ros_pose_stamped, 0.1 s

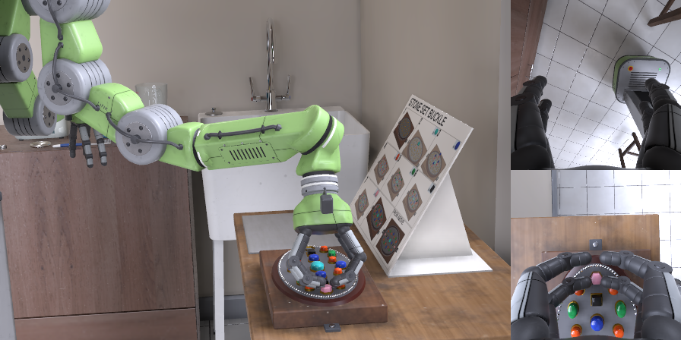R 318 -644 53, -18 -38 -91, -91 42 0, 8, tips 18 -12 131, 18 12 131, -18 14 131, -18 -14 131. L 277 426 87, 0 0 -100, 0 -100 0, 126, tips 18 74 147, 18 -74 147, -18 -74 147, -18 74 147. Base. Camera -367 -1688 541, 46 86 -23, 87 -48 -4
right_pose: {position: {x: 0.3181, y: -0.6440, z: 0.0531}, orientation: {x: 0.524, y: -0.824, z: 0.117, w: 0.182}}
right_gripper: {position: 0.0085}
right_thumb: {thumb_x: 0.0184, thumb_y: -0.0121, thumb_z: 0.1308}
right_index: {index_x: 0.0184, index_y: 0.0124, index_z: 0.1308}
right_middle: {middle_x: -0.0184, middle_y: 0.0139, middle_z: 0.1312}
right_ring: {ring_x: -0.0184, ring_y: -0.0136, ring_z: 0.1309}
left_pose: {position: {x: 0.2773, y: 0.4261, z: 0.0867}, orientation: {x: -1.000, y: 0.000, z: 0.001, w: 0.001}}
left_gripper: {position: 0.1261}
left_thumb: {thumb_x: 0.0184, thumb_y: 0.0740, thumb_z: 0.1466}
left_index: {index_x: 0.0184, index_y: -0.0741, index_z: 0.1465}
left_middle: {middle_x: -0.0184, middle_y: -0.0741, middle_z: 0.1465}
left_ring: {ring_x: -0.0184, ring_y: 0.0741, ring_z: 0.1465}
base: {forward: 0.0000, left: 0.0000, turn_left: 0.000}

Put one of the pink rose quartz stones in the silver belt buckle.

right_pose: {position: {x: 0.3179, y: -0.6438, z: 0.0521}, orientation: {x: 0.524, y: -0.824, z: 0.116, w: 0.183}}
right_gripper: {position: 0.0236}
right_thumb: {thumb_x: 0.0184, thumb_y: -0.0200, thumb_z: 0.1308}
right_index: {index_x: 0.0184, index_y: 0.0203, index_z: 0.1308}
right_middle: {middle_x: -0.0184, middle_y: 0.0124, middle_z: 0.1262}
right_ring: {ring_x: -0.0184, ring_y: -0.0121, ring_z: 0.1258}
left_pose: {position: {x: 0.2774, y: 0.4258, z: 0.0869}, orientation: {x: -1.000, y: 0.000, z: 0.001, w: 0.000}}
